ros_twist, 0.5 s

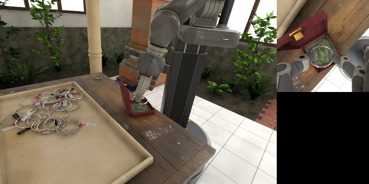R 442 -314 73, -3 -21 -98, -98 21 -1, 39, tips 0 -33 175, 30 100 174, 0 29 177, -30 99 174. Camera 982 -324 366, -89 0 -46, -4 100 8

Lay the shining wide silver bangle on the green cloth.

twist: {linear: {x: -0.005, y: 0.001, z: -0.059}, angular: {x: 0.00, y: 0.00, z: 0.00}}
gripper: {position: 0.024}
thumb: {thumb_x: 0.000, thumb_y: 0.000, thumb_z: 0.000}
index: {index_x: 0.000, index_y: 0.000, index_z: 0.000}
middle: {middle_x: 0.000, middle_y: 0.000, middle_z: 0.000}
ring: {ring_x: 0.000, ring_y: 0.000, ring_z: 0.000}
